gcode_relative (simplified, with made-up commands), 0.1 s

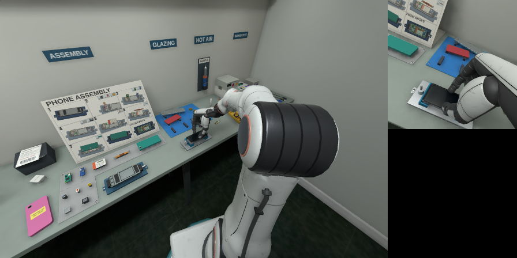R 573 -54 52, -9 27 -96, 95 30 -1, 14, tips 21 40 177, 22 89 178, 9 62 96, -14 58 85, -30 57 77. Camera 22 131 581, 73 -22 -65, -29 -96 0

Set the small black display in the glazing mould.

G91 G1 X0.0 Y0.5 Z-2.1 A0.0 B0.0 C0.0 S0.0
